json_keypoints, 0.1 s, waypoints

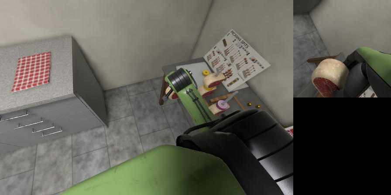R 395 -321 337, -14 -49 -86, 98 5 -19, 47, tips 15 15 124, 21 77 125, 4 77 126, -13 76 122. Base. Camera 112 -27 894, 46 -20 -87, -40 -92 0
{"arm": {"points": [411.3, -261.6, 439.9, 361.8, -322.5, 343.1, 427.9, -319.0, 330.6], "thumb": [15.4, 14.6, 124.3], "index": [21.2, 77.0, 125.4], "middle": [3.8, 76.9, 125.7], "ring": [-12.7, 76.0, 121.5]}, "base": [0.0, 0.0, 0.000]}

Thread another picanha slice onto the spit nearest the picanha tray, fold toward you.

{"arm": {"points": [434.4, -223.1, 473.2, 413.2, -297.8, 378.0, 463.1, -282.3, 369.4], "thumb": [13.7, 27.5, 122.3], "index": [21.1, 69.4, 124.4], "middle": [3.8, 72.0, 124.4], "ring": [-12.6, 74.9, 121.4]}, "base": [0.0, 0.0, 0.001]}
